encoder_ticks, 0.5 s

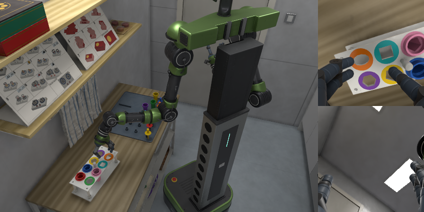R joints -1 -44 132 2 40 -2, 303 -221 1352, 19 -1 98, -98 1 19, 126, tips 0 -75 146, 12 74 147, -12 74 147. L joints 80 2 101 -15 -67 -157, 131 675 933, -1 -1 -100, -20 98 -1, 58, tips 0 38 146, 12 -37 147, -12 -37 147. Torso joints 747. Base. Camera -906 925 2122, 67 -40 -63, -51 -86 1
2042,1552,3554,2067,2503,2029,126,0,-75,146,12,74,147,-12,74,147,2961,2070,3202,1875,1288,259,58,0,38,146,12,-37,147,-12,-37,147,747,0,0,2048

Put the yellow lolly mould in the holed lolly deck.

2042,1552,3554,2065,2503,2031,126,0,-75,146,12,74,147,-12,74,147,2780,1916,3354,1873,1283,274,59,0,39,145,12,-37,147,-12,-37,147,747,0,0,2048
